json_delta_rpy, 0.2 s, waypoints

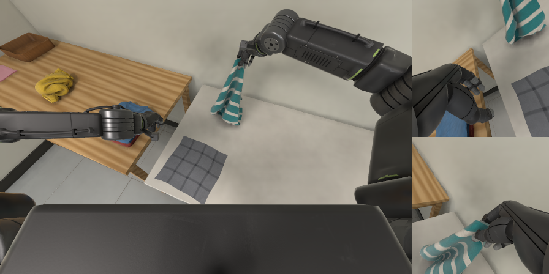R 633 -128 1099, 7 18 -98, 99 11 9, 0, tips 13 38 105, 20 46 107, 1 44 106, -11 38 102, -23 40 92. L 408 180 989, 0 0 -100, -99 17 0, 34, tips 12 -16 105, 18 -63 105, 3 -63 105, -11 -63 102, -23 -64 92. Base. Head 0 60. Camera 121 1 1444, 50 0 -87, 0 -100 0

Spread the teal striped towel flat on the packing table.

{"right": {"position": {"x": 0.4, "y": -0.7, "z": 31.3}, "thumb": {"thumb_x": 3.1, "thumb_y": 31.2, "thumb_z": -15.9}, "index": {"index_x": -3.7, "index_y": -18.9, "index_z": -8.5}, "middle": {"middle_x": 2.9, "middle_y": -9.5, "middle_z": -5.1}, "ring": {"ring_x": 0.5, "ring_y": -0.6, "ring_z": -0.8}, "little": {"little_x": 0.2, "little_y": 0.3, "little_z": 0.0}}, "left": {"position": {"x": 0.2, "y": 0.3, "z": 31.4}, "thumb": {"thumb_x": -0.3, "thumb_y": 0.1, "thumb_z": -0.1}, "index": {"index_x": 0.0, "index_y": 0.1, "index_z": 0.0}, "middle": {"middle_x": 0.0, "middle_y": 0.2, "middle_z": 0.0}, "ring": {"ring_x": 0.0, "ring_y": -0.1, "ring_z": 0.0}, "little": {"little_x": 0.1, "little_y": -0.1, "little_z": 0.0}}, "head": {"pan": -0.1, "tilt": 0.0}}
